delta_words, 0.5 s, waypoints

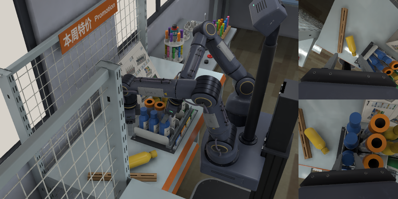R 51 1127 1224, -37 92 7, 19 0 98, 33. L -100 1005 1040, 0 100 0, -4 0 100, 65. Base. Camera 1278, -1 64 77, 100 2 0

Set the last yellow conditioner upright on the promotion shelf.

R right 2 up 5 near 1 tipaway 0 open 12 L right 1 down 2 tipaway 0 B500500500
